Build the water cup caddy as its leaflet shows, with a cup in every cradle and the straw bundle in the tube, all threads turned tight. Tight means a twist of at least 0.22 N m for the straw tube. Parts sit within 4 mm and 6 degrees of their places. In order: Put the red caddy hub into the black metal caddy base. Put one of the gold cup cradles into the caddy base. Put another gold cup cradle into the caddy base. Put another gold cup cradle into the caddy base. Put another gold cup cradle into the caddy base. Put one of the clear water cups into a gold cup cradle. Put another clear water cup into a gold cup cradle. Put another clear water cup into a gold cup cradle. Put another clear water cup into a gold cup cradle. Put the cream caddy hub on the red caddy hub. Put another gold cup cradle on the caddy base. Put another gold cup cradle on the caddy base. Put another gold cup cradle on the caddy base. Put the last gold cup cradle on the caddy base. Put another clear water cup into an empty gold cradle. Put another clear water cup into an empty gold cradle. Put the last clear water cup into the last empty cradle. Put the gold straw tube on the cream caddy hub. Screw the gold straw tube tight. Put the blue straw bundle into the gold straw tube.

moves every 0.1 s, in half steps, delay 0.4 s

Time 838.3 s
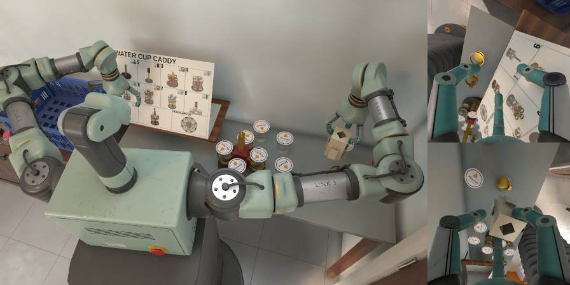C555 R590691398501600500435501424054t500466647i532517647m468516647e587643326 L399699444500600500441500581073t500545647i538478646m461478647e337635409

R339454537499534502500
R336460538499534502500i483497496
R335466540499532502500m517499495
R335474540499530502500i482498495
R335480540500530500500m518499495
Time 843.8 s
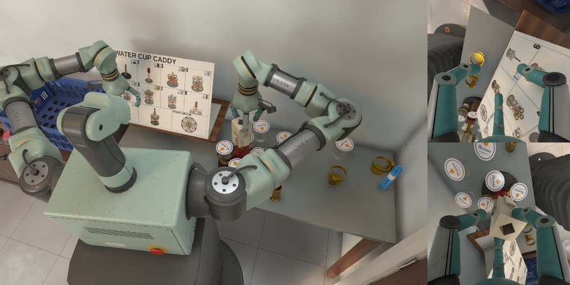C555 R514693412499600498407498463054t500466647i531517647m469517647e571648373 L399699444500600500441500581073t500545647i538478646m461478647e337635409

R499534497i465494486
hold
hold
Rm536495486
Ri464494485m536495485
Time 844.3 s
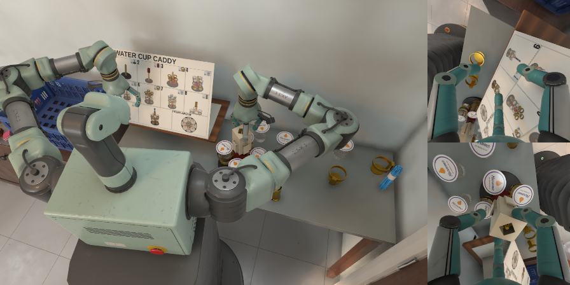C555 R515705412499600498407498463054t500466647i531517647m469517647e571655372 L399699444500600500441500581073t500545647i538478646m461478647e337635409

hold
Rm537495485
hold
Ri463494485
R502496496m537495484
Ri463494484m538495484
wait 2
R499500497i463493484
R499504497i462493484m539494483
R499508497
R499510497i462493483
R499508497m540494483
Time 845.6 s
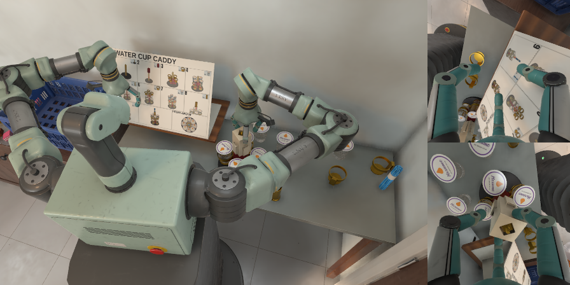C555 R515707412499600498407498463054t500466647i531518647m469517647e572657371 L398699444500600500441500581073t500545647i538478646m461478647e337635409

hold
R501498498i461493483m540494483
Rm540494482
hold
Ri461492482m541494482
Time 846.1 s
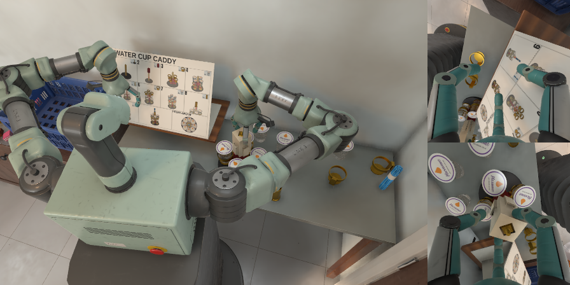C555 R515708412499600499407498463054t500466647i531517647m469517647e572658371 L399699444500600500441500581073t500545647i538478646m461478647e337635409

Ri460492482
hold
Rt500495500i464495484m537497484
Rt500486500i471500488m530502488
Rt500481500i478504491m523507491
Ri480505492m520508492
Ri483505494m518508494
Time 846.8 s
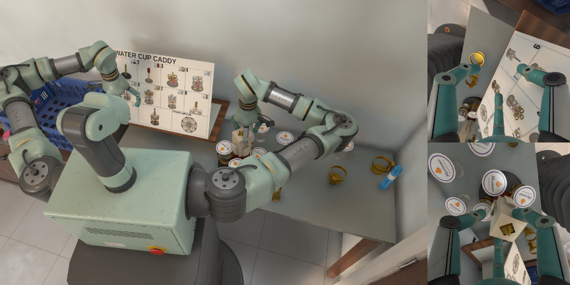C555 R515708412499600498407498463054t500466647i531517647m469517647e572658371 L398699444500600500441500581073t500545647i538478646m461478647e337635409

Ri486505496m515507496
R494494493500498500500i488505497m513508497
Ri490506498m511509497
Ri493507498m508509498
R494496495i495508499m505507499
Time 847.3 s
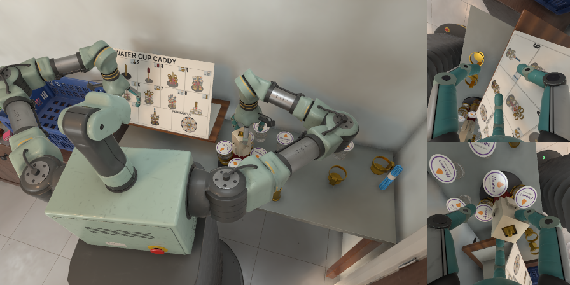C555 R515709412499600499407498464071t500447647i531523645m469523645e572658371 L399699445500600500441500581073t500545647i538478646m461478647e337635409

Ri498508500m503505500
Ri501506500m501504500
Ri504504501m498503501
Ri506502501m496502501
Ri507501501m494501501
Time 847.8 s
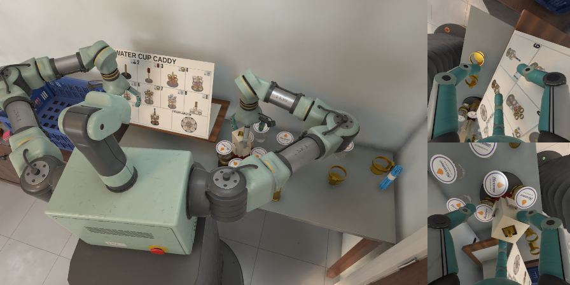C555 R516709412499600499407499463077t500446647i532527645m468530645e572657371 L399699444500600500441500581073t500545647i538478646m461478647e337635409

Ri509497501m491497501
Ri508496500m491495500
Ri506496500m493495500
Rm496497500
Rm498499500
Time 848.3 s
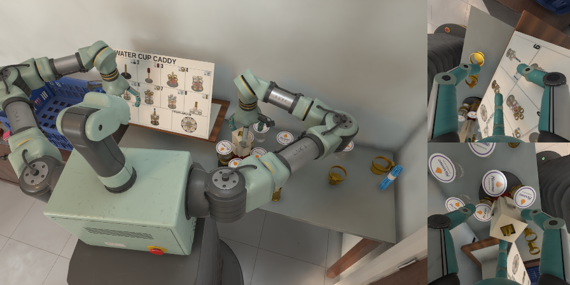C555 R515708412499600498407498463085t500446647i538532646m464533646e572658371 L398699444500600500441500581073t500545647i538478646m461478647e337635409

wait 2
R499476497
R501456498
R510440498501502498500
R524440495502504496500t500504500i496498500m503498500
R560458494502508495500t500512500i490494500m510494500
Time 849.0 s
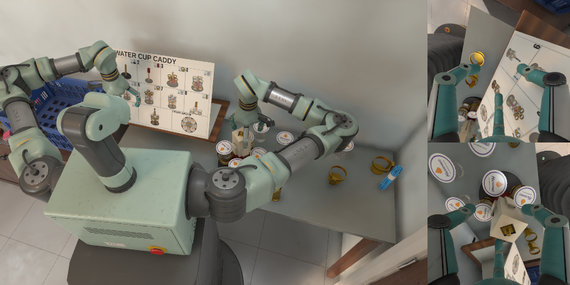C555 R515708412499600498407498463091t500446647i546527647m454527647e572658371 L399699444500600500441500581073t500545647i538478646m461478647e337635409

R596482491503512493500t500512500i490494500m510494500
R630504489505516489500t500512500i490494500m510494500
R649516486504520486500t500512500i490494500m510494500
R659524484505522485500t500512500i490494500m510494500
R661528485505522485500t500512500i490494500m510494500
